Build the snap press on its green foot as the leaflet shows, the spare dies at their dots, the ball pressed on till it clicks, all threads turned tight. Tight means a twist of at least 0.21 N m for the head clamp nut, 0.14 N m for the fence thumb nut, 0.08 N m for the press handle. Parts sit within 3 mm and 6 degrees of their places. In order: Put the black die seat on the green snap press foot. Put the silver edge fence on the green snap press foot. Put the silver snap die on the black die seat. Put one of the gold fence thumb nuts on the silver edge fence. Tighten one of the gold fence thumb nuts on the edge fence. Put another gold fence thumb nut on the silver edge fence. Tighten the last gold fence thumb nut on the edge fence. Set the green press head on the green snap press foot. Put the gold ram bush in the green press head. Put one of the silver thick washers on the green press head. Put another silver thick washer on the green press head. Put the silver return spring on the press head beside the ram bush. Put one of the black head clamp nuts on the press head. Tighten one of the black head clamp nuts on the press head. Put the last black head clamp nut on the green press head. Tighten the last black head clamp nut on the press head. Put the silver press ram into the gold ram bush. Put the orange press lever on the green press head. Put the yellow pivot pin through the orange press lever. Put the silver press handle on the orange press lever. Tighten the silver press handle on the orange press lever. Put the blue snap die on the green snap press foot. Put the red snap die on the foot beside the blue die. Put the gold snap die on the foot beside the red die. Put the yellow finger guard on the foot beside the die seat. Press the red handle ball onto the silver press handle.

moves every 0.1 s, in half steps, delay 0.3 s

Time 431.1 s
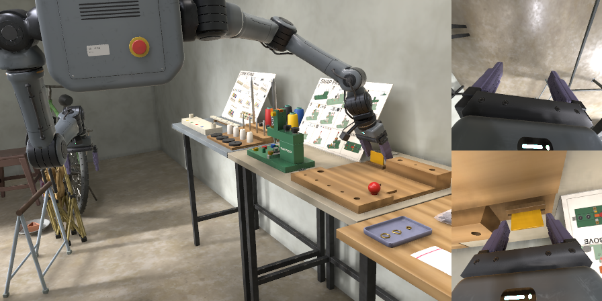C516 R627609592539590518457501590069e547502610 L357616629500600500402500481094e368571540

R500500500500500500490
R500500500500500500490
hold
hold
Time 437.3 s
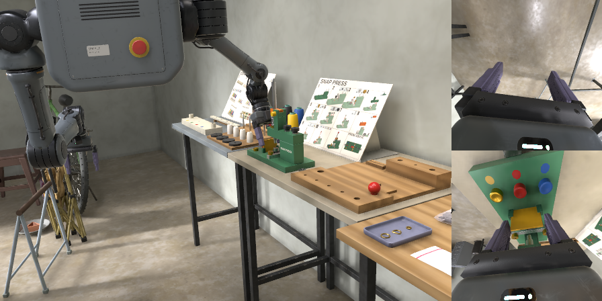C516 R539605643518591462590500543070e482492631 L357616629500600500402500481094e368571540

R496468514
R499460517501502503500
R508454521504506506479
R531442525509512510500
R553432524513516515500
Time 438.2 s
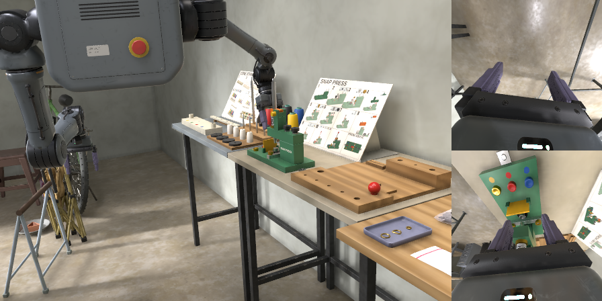C516 R547586650506595468594506534049e497477631 L357616629500600500402500481094e368571540

R565490402502514514500e576484477
R556496394501512513500e567490477
R549500388502514510500
R546504387501512507500
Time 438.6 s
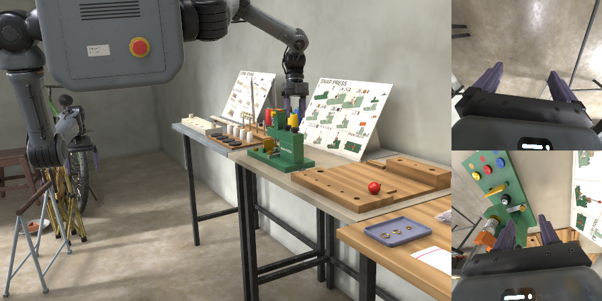C516 R567579636490596474597516521049e517472626 L357616629500600500402500481094e368571540

R540508386502512505500
R539512384501512503500
R535516382502510501500
R532520383503510499500
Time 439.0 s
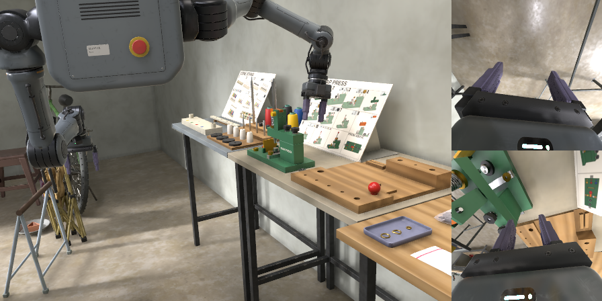C516 R578580611480595476597523512049e529473622 L357616629500600500402500481094e368571540

R530522382502510496500
R529522381502508495500
R526524382503508493500
R524528382502508490500
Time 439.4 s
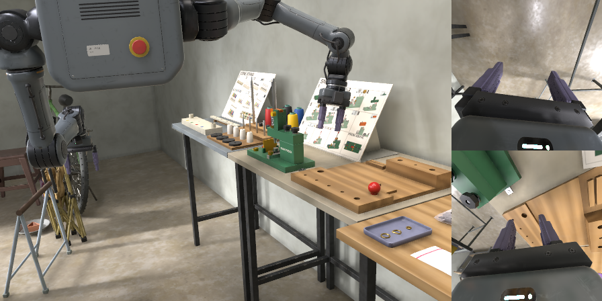C516 R585583585478596480597523504049e540479616 L357616629500600500402500481094e368571540

R524530382500508489500
R521528383501508487500
R521528383502506486500
R519530384502506486500
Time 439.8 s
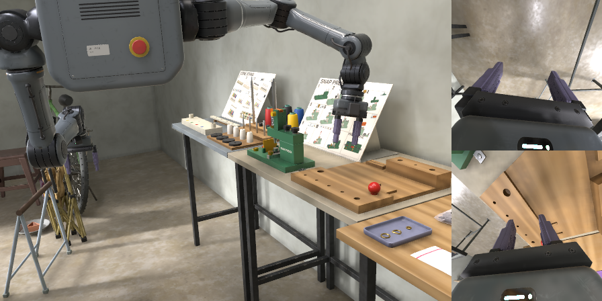C516 R591589558483597483599517498049e552486606 L357616629500600500402500481094e368571540

R517528394501506487500
R515524408501504487500
R510518432500502489500
R506510457501502494500
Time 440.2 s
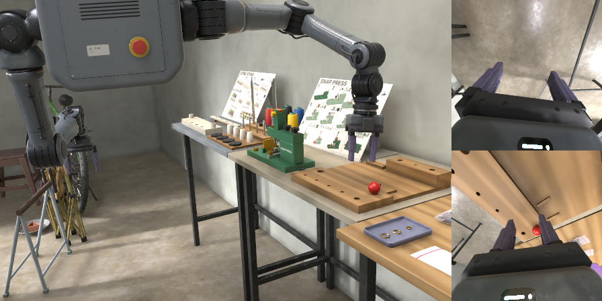C516 R596596532492599486599507493049e564491592 L357616629500600500402500481094e368571540

R503504477
R501502492499500497500
R501502498
hold
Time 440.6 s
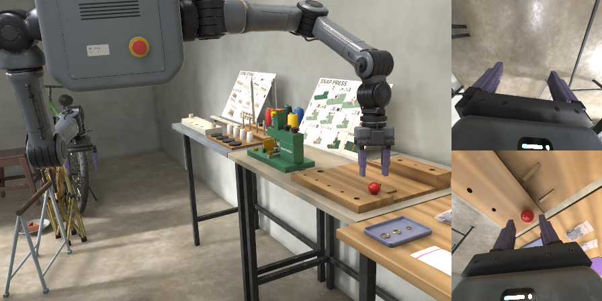C516 R598599519498599486600501491049e568492583 L357616629500600500402500481094e368571540

hold
R500502500
R497514501500502500500
R497528501
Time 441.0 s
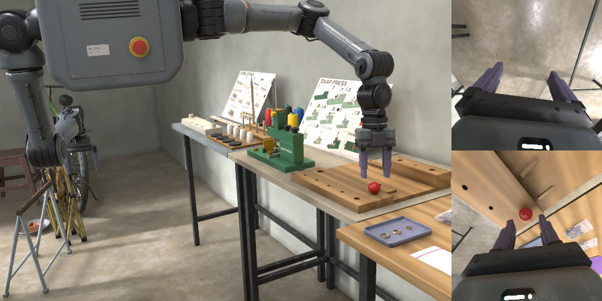C516 R598600518499599486600500491049e568492583 L357616629500600500402500481094e368571540

R500536500
R500538500
R499530502
R501520503
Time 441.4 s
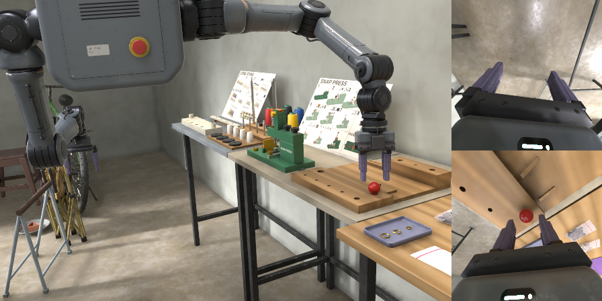C516 R597604518498599486600500490049e570492580 L357616629500600500402500481094e368571540

R500510500
hold
hold
R499500502500500500460
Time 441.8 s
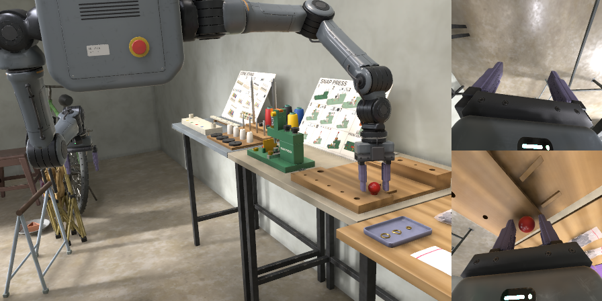C516 R598610518499599486600500490049e571493578 L357616629500600500402500481094e368571540

R499500502500500500460
R500500500500500500460
hold
hold
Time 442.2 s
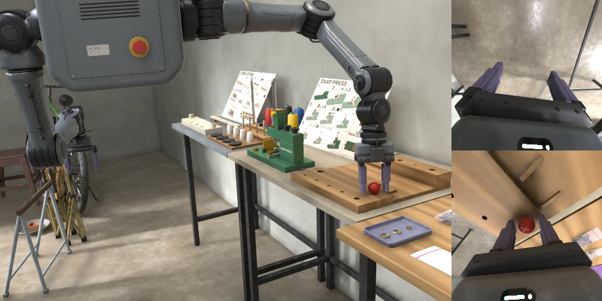C516 R597610518499599486600500490049e571493578 L357616629500600500402500481094e368571540

hold
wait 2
R500500500500500500464
hold
hold
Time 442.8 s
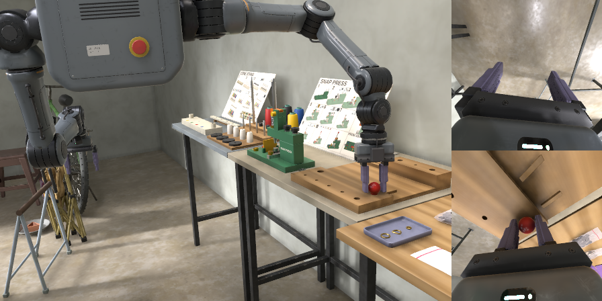C516 R597610518499599486600500490031e571493578 L357616629500600500402500481094e368571540

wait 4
R500484500
R499470502
R496466514
R490466528497502501500
R480458550495504502500
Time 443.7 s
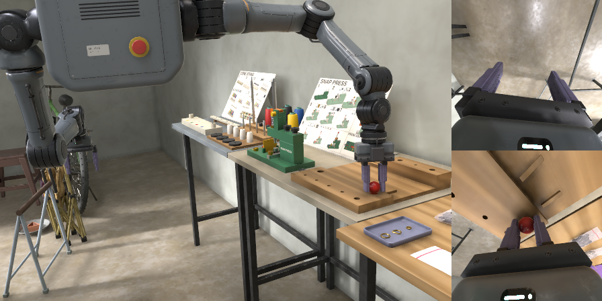C516 R597608518499599486600500490031e570493580 L357616629500600500402500481094e368571540

R470452572495506502500
R465448589495508502500
R460446596497508503500
R460446596497508503500
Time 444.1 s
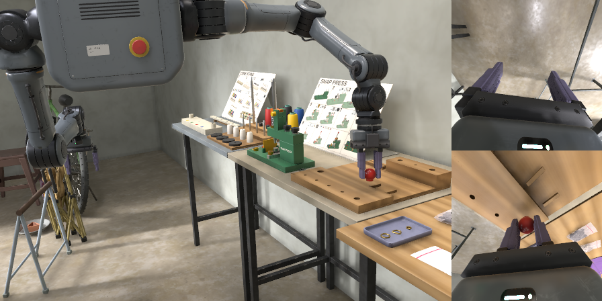C516 R594599527498599484599500488031e562490595 L357616629500600500402500481094e368571540

R460446596497508503500
R460444596497506503500e417452559
R458444595497506501500e415446550
R458444595499508502500
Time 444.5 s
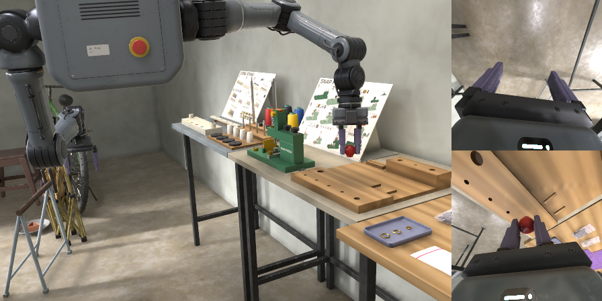C516 R585587548496598481598501482031e544483614 L357616629500600500402500481094e368571540

R458442595499506502500
R459440593500506500500
R457442592500506500500
R456442594502506501500
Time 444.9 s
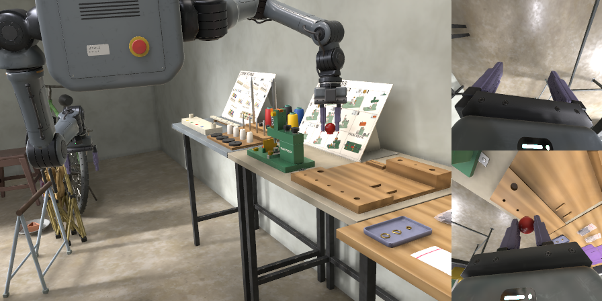C516 R576574569494598480597502477031e524471623 L357616629500600500402500481094e368571540

R457440592502506501500
R456438590502506501500
R455438592502506501500
R455438592503504499500
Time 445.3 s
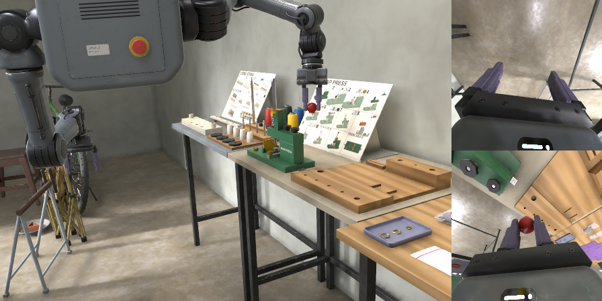C516 R566560591493598481596501473031e504459626 L357616629500600500402500481094e368571540

R453438591503504499500e440448473
R451438590503504499500
R455440587505504498500
R458450580505504498500
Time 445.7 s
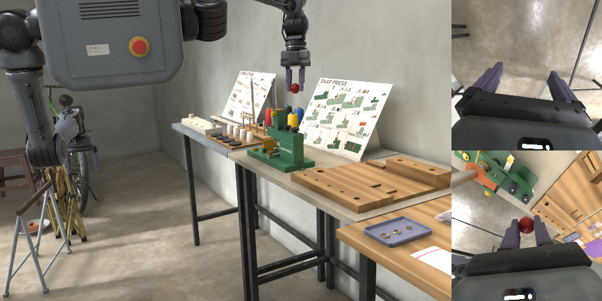C516 R556546611494598483595501469031e489448622 L357616629500600500402500481094e368571540

R464464567503504499500
R474484548503502499500
R486502527
R493510510
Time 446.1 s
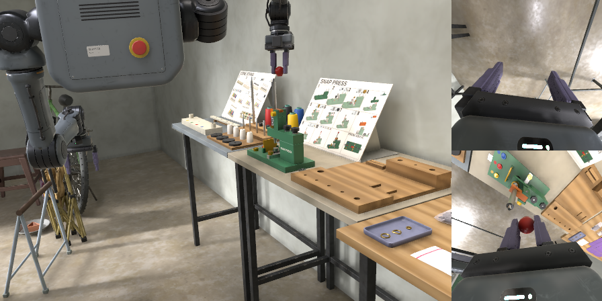C516 R546534629495599486594500466031e481441616 L357616629500600500402500481094e368571540

R498508504
hold
hold
hold
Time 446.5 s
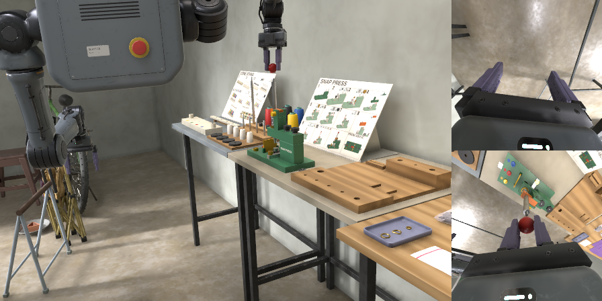C516 R543534635495599486594500465031e480441617 L357616629500600500402500481094e368571540

R501502498
R501508498
R502512501
R502512501
R500510500501500498500
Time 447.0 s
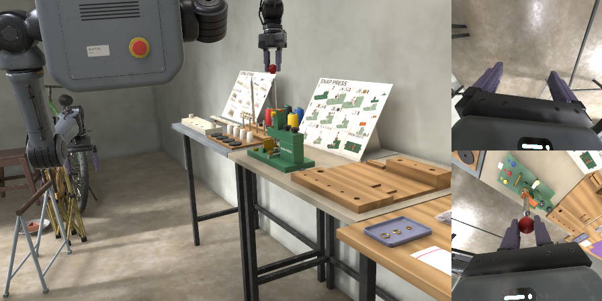C516 R543535635495599487594500465031e480442617 L357616629500600500402500481094e368571540

R500510500
R500510500
R500510500
R500512500
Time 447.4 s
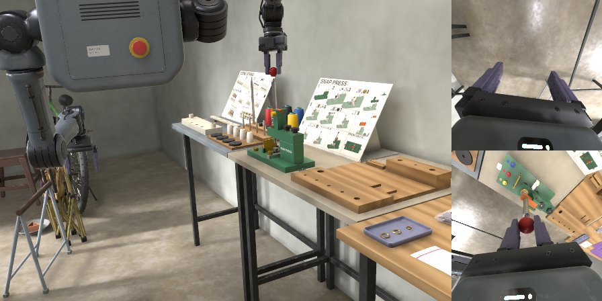C516 R543537635496599487594499465031e480443618 L357616629500600500402500481094e368571540

R500512500
R498500499
hold
hold
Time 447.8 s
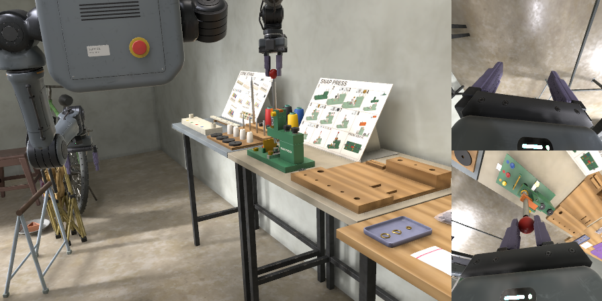C516 R544538635496599487594500465031e480444618 L357616630500600500402500481094e368571540

hold
hold
hold
R500492500
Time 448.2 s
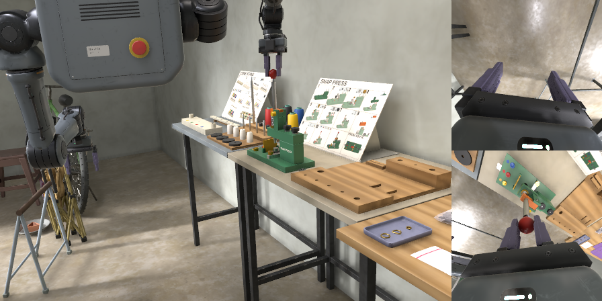C516 R543539635496599487594499465031e480444618 L357616629500600500402500481094e368571540

R500486500
R502482501
R502482501
R500488500
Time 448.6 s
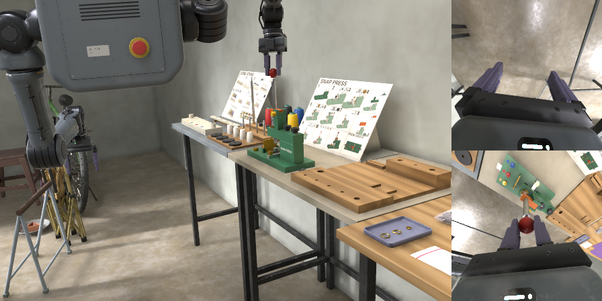C516 R543537635496599487594499465031e480443618 L357616629500600500402500481094e368571540

R500494500
hold
hold
R500500500
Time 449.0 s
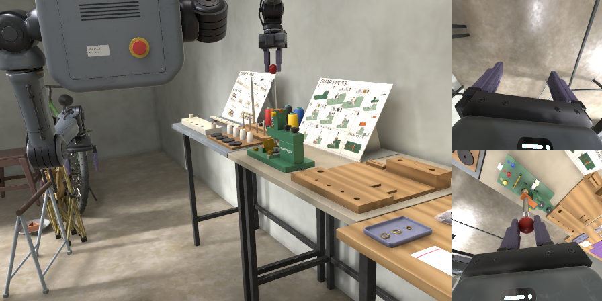C516 R543534635496599487594500465031e480442617 L357616629500600500402500481094e368571540

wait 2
R500502500
R500506500
R499510497
R499512497
R500512500
R500510500
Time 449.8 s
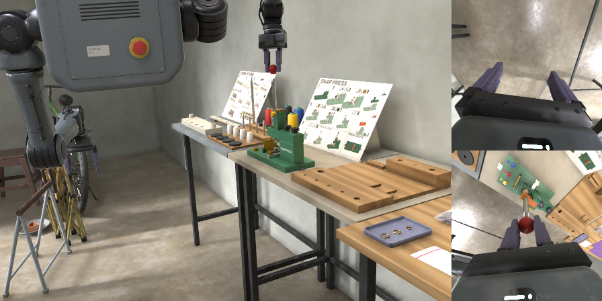C516 R543535635496599487594500465031e480443617 L357616629500600500402500481094e368571540

R500510500
R498512499
R498512499
R500510500
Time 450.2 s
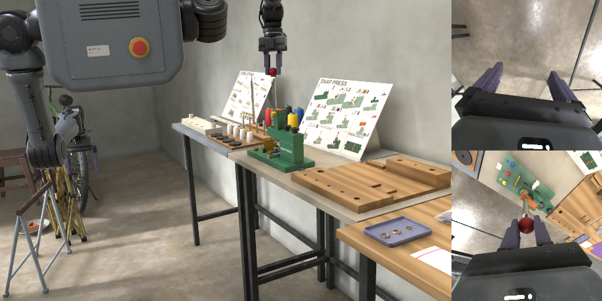C516 R543538635496599487594499465031e480444618 L357616629500600500402500481094e368571540

R500510500
R500508500
R500506500
hold
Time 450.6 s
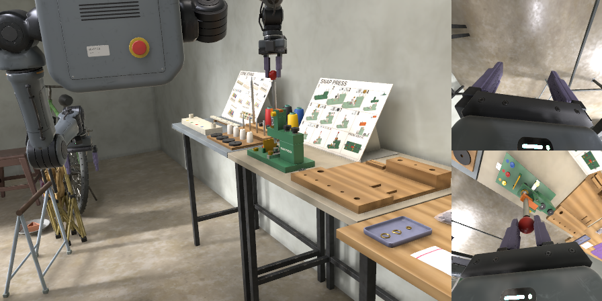C516 R543540634496599487594499465031e480445619 L357616629500600500402500481094e368571540

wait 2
R500504500
R500506500
R500510500
R499512497
R499516497
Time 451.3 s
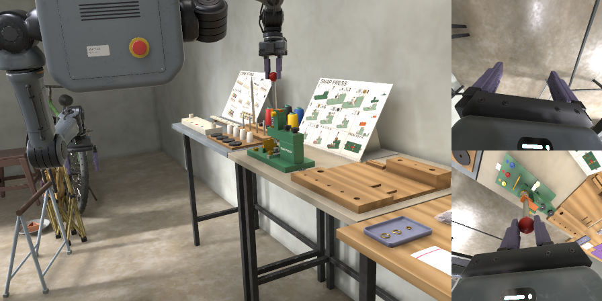C516 R543541635496599487594500465031e480446619 L357616629500600500402500481094e368571540

R499518497
hold
hold
hold
R499510497
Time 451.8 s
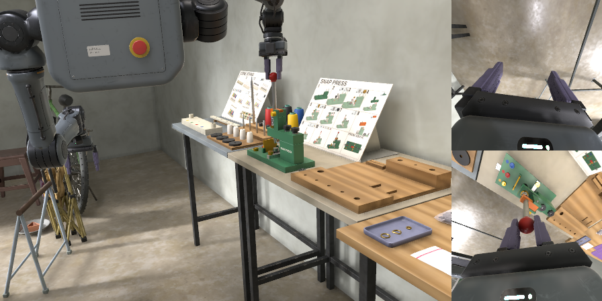C516 R543541635496599487594500465031e480446620 L357616630500600500402500481094e368571540

R499504497
R499500497
R498498499
R500496500
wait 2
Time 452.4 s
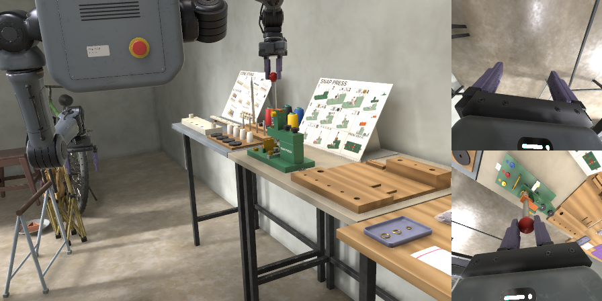C516 R543541634496599487594499465031e480446619 L357616629500600500402500481094e368571540

hold
hold
R500500500
hold
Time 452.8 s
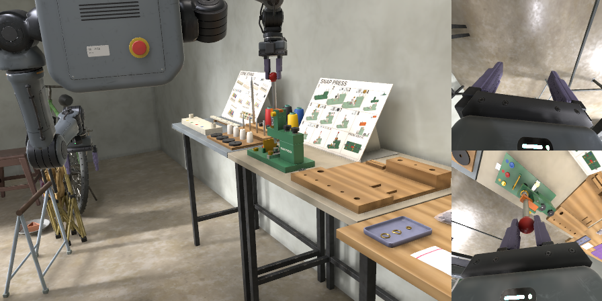C516 R543541634496599487594499465031e480446619 L357616629500600500402500481094e368571540

hold
hold
R500498500500500500512
hold
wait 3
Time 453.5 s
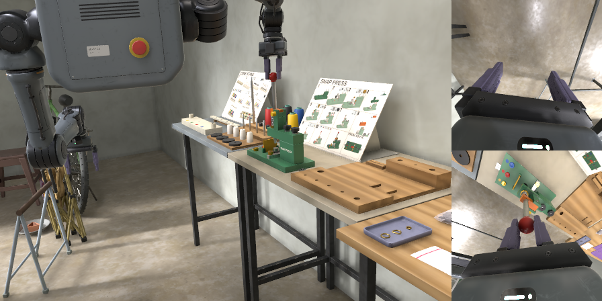C516 R543541634496599487594499465031e480446619 L357616629500600500402500481094e368571540

hold
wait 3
R500488500
R500472500
R502460505
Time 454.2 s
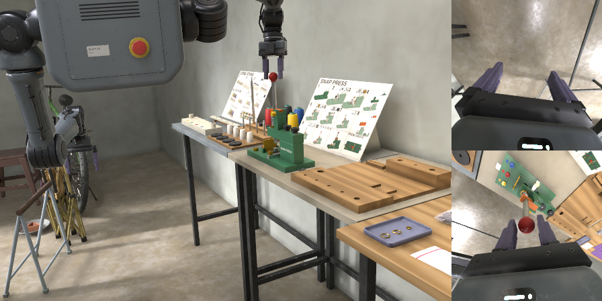C516 R543541634496599487594499465043e480446619 L357616629500600500402500481094e368571540

R505452509500500500540
R511446525500500500540e525456474
R515440544500500500540e542448468
R518444548500500500540
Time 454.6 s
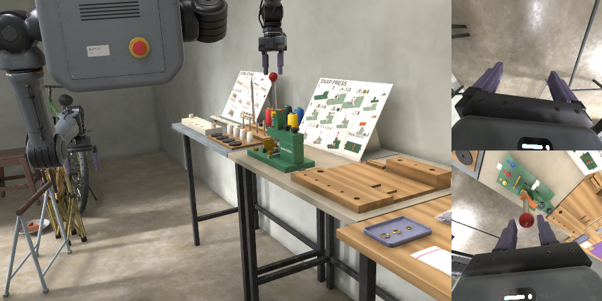C516 R544534635496599487594499466043e480442617 L357616629500600500402500481094e368571540

R515460540500500500540
R508478526500500500528
hold
R501498503
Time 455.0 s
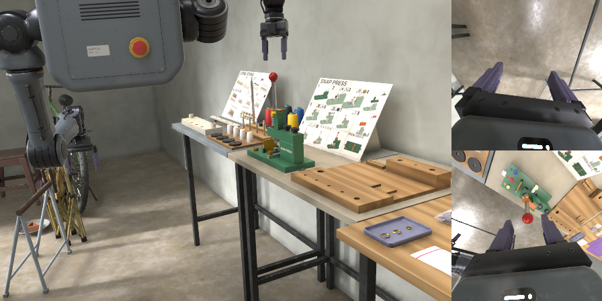C516 R547522644496599487594499466073e488434612 L357616629500600500402500481094e368571540

hold
hold
hold
hold
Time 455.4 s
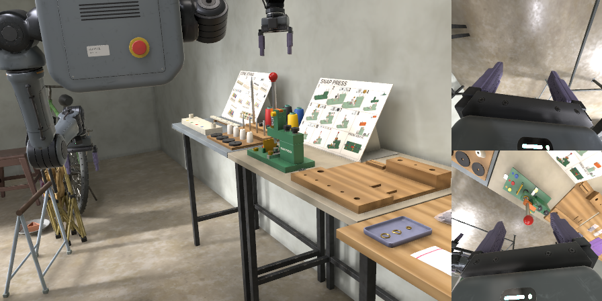C516 R548520646496599487594499466093e489433612 L357616629500600500402500481094e368571540

hold
hold
hold
hold
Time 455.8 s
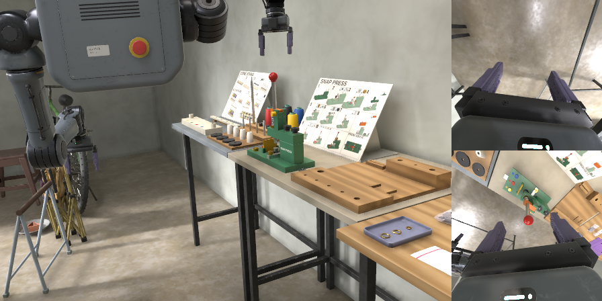C516 R548520646496599487594499466093e489433612 L357616629500600500402500481094e368571540

hold
hold
